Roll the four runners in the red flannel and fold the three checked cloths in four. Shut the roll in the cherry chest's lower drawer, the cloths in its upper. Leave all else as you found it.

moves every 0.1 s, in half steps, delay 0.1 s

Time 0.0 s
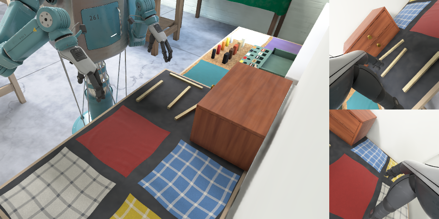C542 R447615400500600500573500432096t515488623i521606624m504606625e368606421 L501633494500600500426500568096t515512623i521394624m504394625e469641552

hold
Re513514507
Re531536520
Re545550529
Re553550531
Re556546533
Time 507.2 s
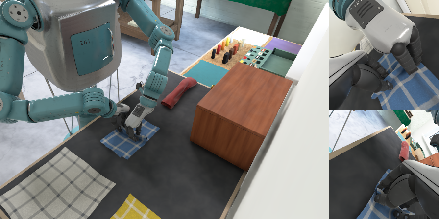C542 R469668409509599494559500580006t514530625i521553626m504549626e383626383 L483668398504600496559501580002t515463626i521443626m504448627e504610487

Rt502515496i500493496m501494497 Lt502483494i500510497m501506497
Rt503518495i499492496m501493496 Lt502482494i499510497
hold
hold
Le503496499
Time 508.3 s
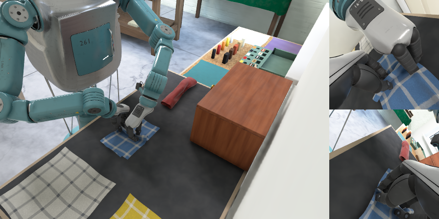C542 R469668409508599493559500580001t514533624i520549625m504549626e383627383 L483668397504600497559500580000t515462626i520446626m504448626e504608487

L502510501500500500500
L501510498
R499508502m500493497
hold
R501508503
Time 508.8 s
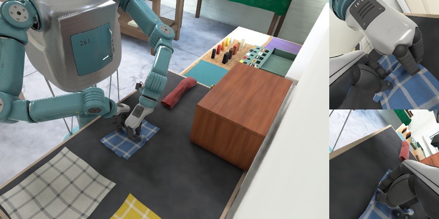C542 R469668409508599493560500580001t514533624i520549625m504548626e383627383 L483668397504600496559500580000t515462626i520446625m505448626e504609486

hold
L501510498
hold
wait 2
R500504500 L502506501
R500498500 L502502501
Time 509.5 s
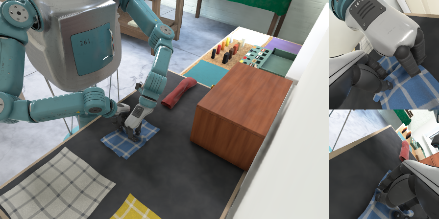C542 R469668409508599493560500580001t514533624i520549625m504548626e384627384 L483668397504600496559500580000t515462626i520446625m505448626e503609486

R500490500 L502494501
R498482499 L502484501
R498476499 L500476500
R499476502 L500474500
R500476500 L500476500
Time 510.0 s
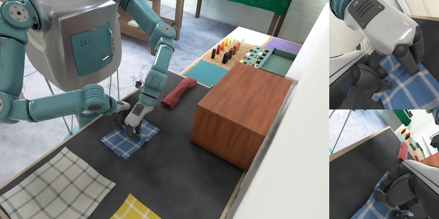C542 R469665409508599494559500580001t513533624i520549624m504548627e384626383 L483665397504600497559500580000t515462625i520446626m505448626e505607487

R500476500 L503476499
R500474500 L503476499
R500478500 L500478500
R500484500 L500482500
R500488500 L500488500
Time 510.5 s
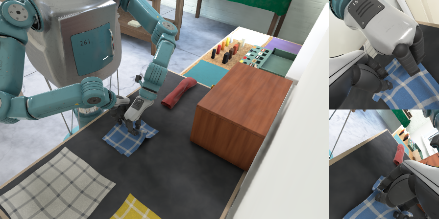C542 R469658409508599494559500580001t513533624i520549624m504548627e385624381 L483658397504600497559500580000t515462625i520446626m505448626e506604487

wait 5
R499502502
hold
hold
hold
R499494502 L502494501
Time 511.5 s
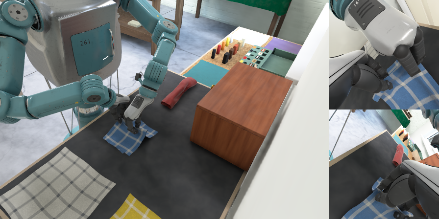C542 R469657409508599494559500580001t513533624i520549624m504548627e385623381 L483657397504600497559500580000t515462625i520446626m505448626e507604487

R501486503 L502486501
R501476503 L501474503
R499468504 L501466504
R500462506 L500462506e513474505
R501462509501500498500 L501462509
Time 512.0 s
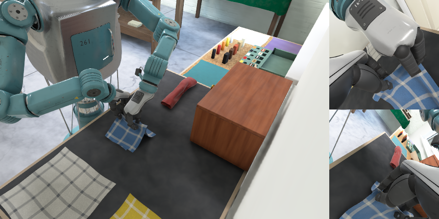C542 R469651410508599494559500580001t513533624i520549624m504548627e386622380 L483651398504600497559500580000t515462625i520446626m505448626e508601487

R502466520 L504466518
R506470532503498499500 L508470532503500499500
R509474548503498499500 L511474548
R511478559503500499500 L512478557505500498500
R512480563503500497500 L514480562
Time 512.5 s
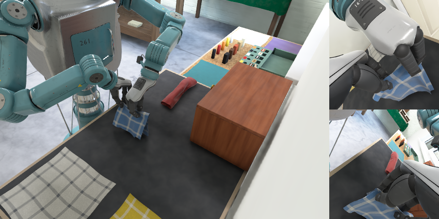C542 R471643418510599495559498581001t513533624i520549624m504548627e391620380 L485643406505600498559499580000t515462625i520446626m505448626e515596493

R512482563505500498500 L513482564505500498500
R515484565505500498500 L517486565505500498500
R518486568503500497500 L520488569505500498500
R521492571503498497500 L523492572505500498500e529488561
R525496574505498498500 L527496573505500498500e528488565
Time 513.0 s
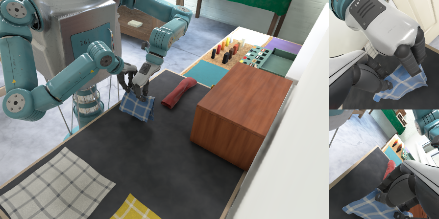C542 R475638436512599498559494581001t513533624i520549624m504549627e401623384 L489638424508600501559494581000t515462625i520446626m505448626e523594507

R526498575505500498500 L528500576505500498500e523492567
R526500575505500498500 L528500576505500498500
R526500577504500495500 L528500576505500498500
R528500578504500495500 L530500576505500498500
R528498576505500498500 L530500576505500498500
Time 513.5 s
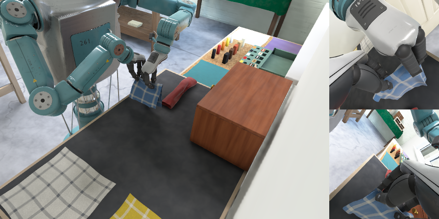C542 R483638456515599502558490581001t513533624i520549624m504549627e414626393 L496638444510599505559490580000t515462625i520446626m505448626e529592525

R528498576505500498500 L530500576505500498500
R526500575503500497500 L528500576505500498500
R526500575504500495500 L528500576505500498500
R528500576506500496500 L530500576505500498500e493484574
R528500576505498498500 L531500575505500498500e489482573
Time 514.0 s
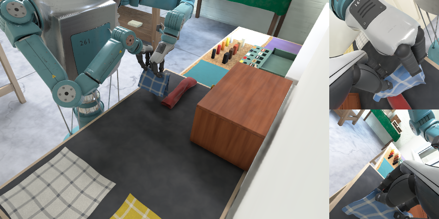C542 R490638476517598506557485581001t513533624i520549624m504549627e426628406 L504638464513599508558486580000t515462625i520446626m505448626e530591545

R527500573505498498500e539486539 L530500572505500498500
R528502569503500497500e541470523 L528502569505500498500
R528504565503500497500e541462515 L530504564505500498500
R529502563506500496500e540458514 L531504562506500496500
R527504561506500496500e538458518 L531504562
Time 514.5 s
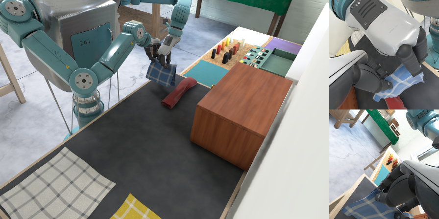C542 R498638495520598509556481581001t513533624i520549624m504549627e437622415 L512638482515598512558481580000t515462625i520446626m505448626e526587563

R527504561505500498500e537456522 L530502559505500498500
R528504559505500498500e536456525 L530502559505500498500
R527502554505498498500e533456527 L527504554503500497500
R519502543503498497500e524466523 L521504542503500497500
R513500528503500497500e513480517 L516502527
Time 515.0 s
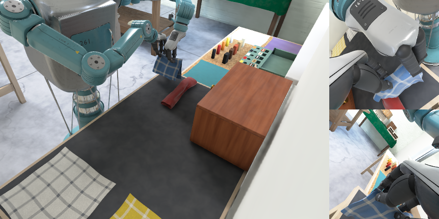C542 R505638510522597513555477580001t513533624i520549624m504549627e447611421 L519639498518597515557477579000t515462625i520446626m505448626e520584577

R506500513e506492508 L508500513
hold
hold
L503500499
R500500500
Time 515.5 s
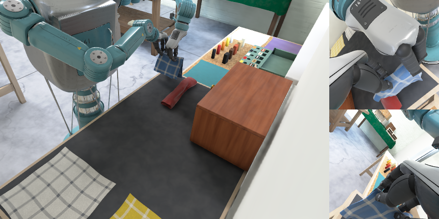C542 R507639513523596513555476580001t513533624i520549624m504549627e449608424 L521639500518597516557476579000t515462625i520446626m505448626e518583580

hold
hold
hold
hold
hold
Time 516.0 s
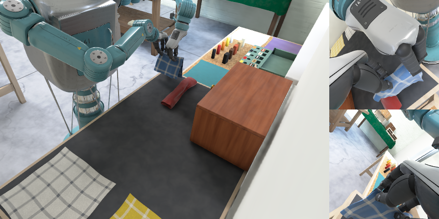C542 R507638513523596513555476580001t513533624i520549624m504549627e449608424 L521639501518597516557476579000t515462625i520446626m505448626e518583580

hold
hold
hold
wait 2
R503506499e499498496 L503506499501500498500
R503512499503500499500e500498494 L503512499503500499500
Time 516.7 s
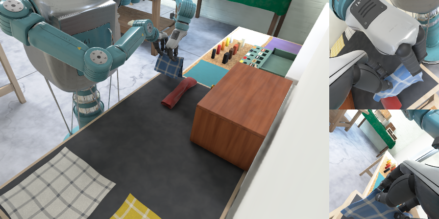C542 R507638513523596513555476580001t513533624i520549624m504549627e449608424 L521639501518597516557476579000t515462625i520446626m505448626e518583580

R504522499505500498500e494508494 L504522499505500498500
R503528497506500496500 L505528498506500496500
R500532494506500496500 L500532494506498496500
R494534487506498496500 L494532487506498496500
R488534479508498496500 L486532478506500496500
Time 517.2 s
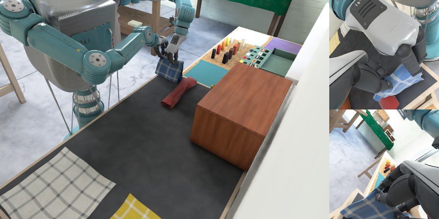C542 R507644513525595517554471579001t513533624i520549624m504549627e447611422 L521645500521596520555471578000t515462625i520446626m505448626e519585578

R482532472508500496500 L482532472506500496500
R481534470506500496500 L481532470506500496500
R479534469506500496500 L479532469506500496500
R479532469506498496500 L479532469506500496500
R479530469506498496500 L481528470506500496500
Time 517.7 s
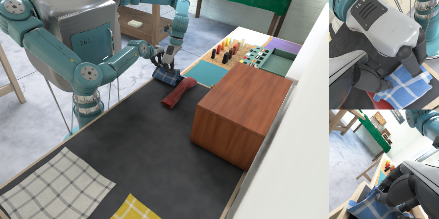C542 R503653506529593523552465578001t513533624i520549625m504549627e439619414 L517653494524593526554465576000t515462625i520446626m505448626e524590568

R481526470506500496500 L481526470504500495500
R479526469505500498500 L479526469504500495500
R479524469505500498500 L479524469506500496500
R479524469505500498500 L479522469506500496500
R480522472503498497500 L479520469
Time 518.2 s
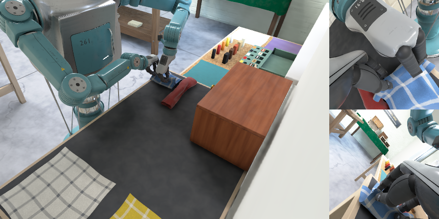C542 R498660498532591528550459576001t513533624i520550625m504549627e430624406 L512660486528591531552459574000t515462625i520446626m505448626e527596556

R481520474503498497500 L480518472503500499500e507508462
R483514475 L483514475
R483512475 L483510475
R483510477 L483510477
R484510479 L484510479
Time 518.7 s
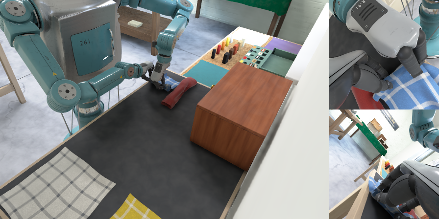C542 R493664491534589530549456575001t513533624i520550625m504549627e423625400 L507665478529590533552456574000t515462625i520446626m505448626e528599546

R489508483 L491506484
R493504489 L493504489
hold
hold
hold
